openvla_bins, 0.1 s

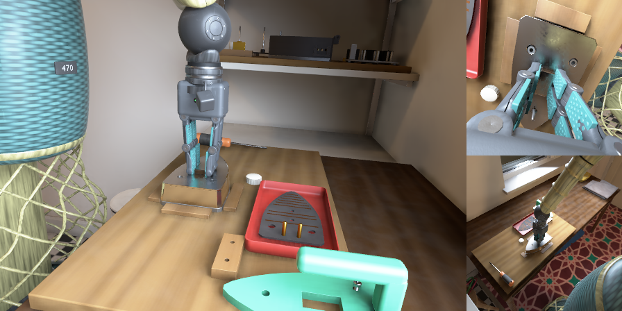R -57 11 604, -5 95 31, -98 -10 15, 21. Camera 280, 5 -95 -31

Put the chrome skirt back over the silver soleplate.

128 128 128 128 128 128 81
